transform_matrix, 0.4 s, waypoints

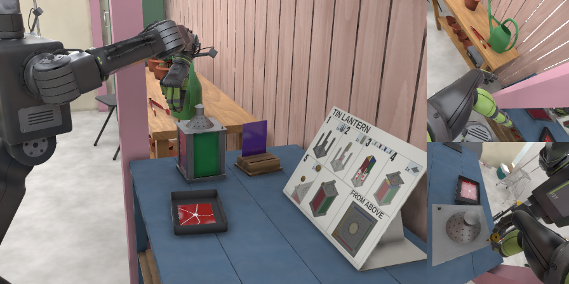R 489 -85 1023, 0 0 -100, -91 -42 0, 17, tips 14 30 124, 24 63 125, 6 62 125, -10 43 56, -22 42 51. L 328 325 1132, 31 -83 -46, -79 -49 37, 96, tips 15 12 123, 21 -106 124, 4 -106 125, -13 -107 122, -28 -104 102. Base. Camera -386 -1243 1427, 62 70 -34, 75 -66 0
right matrix: 0.425 -0.905 0.002 0.489 -0.905 -0.425 0.002 -0.085 -0.001 -0.003 -1.000 1.023; gripper: 0.017; thumb: 0.014 0.030 0.124; index: 0.024 0.063 0.125; middle: 0.006 0.062 0.125; ring: -0.010 0.043 0.056; little: -0.022 0.042 0.051
left matrix: 0.533 -0.788 0.307 0.328 -0.253 -0.495 -0.832 0.325 0.807 0.366 -0.463 1.132; gripper: 0.096; thumb: 0.015 0.012 0.123; index: 0.021 -0.106 0.124; middle: 0.004 -0.106 0.125; ring: -0.013 -0.107 0.122; little: -0.028 -0.104 0.102
base: 0.000 0.000 0.000

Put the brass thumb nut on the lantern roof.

right matrix: 0.423 -0.906 0.004 0.489 -0.906 -0.423 0.001 -0.086 0.001 -0.004 -1.000 1.022; gripper: 0.002; thumb: 0.014 0.041 0.121; index: 0.022 0.058 0.123; middle: 0.006 0.056 0.123; little: -0.021 0.041 0.052
left matrix: 0.533 -0.789 0.307 0.328 -0.254 -0.495 -0.831 0.325 0.808 0.365 -0.464 1.132
base: 0.000 0.000 -0.001
